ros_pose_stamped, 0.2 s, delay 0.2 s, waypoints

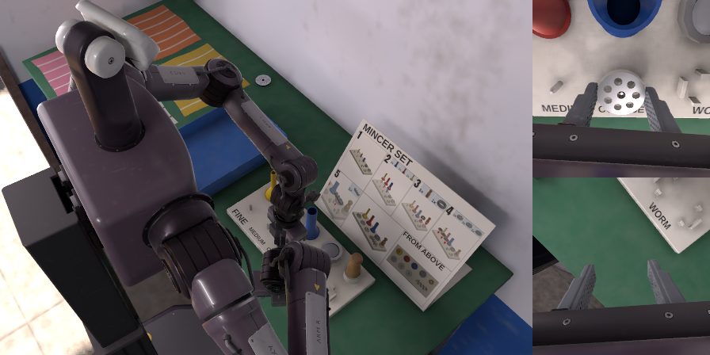R 239 -188 162, 10 18 -98, 86 -51 0, 60. L 364 -37 53, 0 0 -100, 3 -100 0, 53. Base. Camera -35 -602 1267, 31 51 -80, 85 -53 -1
right_pose: {position: {x: 0.2387, y: -0.1880, z: 0.1623}, orientation: {x: -0.863, y: -0.494, z: -0.090, w: 0.051}}
right_gripper: {position: 0.0601}
left_pose: {position: {x: 0.3639, y: -0.0374, z: 0.0529}, orientation: {x: -1.000, y: -0.015, z: -0.002, w: 0.002}}
left_gripper: {position: 0.0533}
base: {forward: 0.0000, left: 0.0000, turn_left: 0.000}

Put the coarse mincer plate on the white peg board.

right_pose: {position: {x: 0.2387, y: -0.1875, z: 0.1625}, orientation: {x: -0.863, y: -0.494, z: -0.090, w: 0.051}}
right_gripper: {position: 0.0591}
left_pose: {position: {x: 0.3639, y: -0.0374, z: 0.0429}, orientation: {x: -1.000, y: -0.015, z: -0.002, w: 0.002}}
left_gripper: {position: 0.0473}
base: {forward: -0.0007, left: 0.0000, turn_left: 0.000}
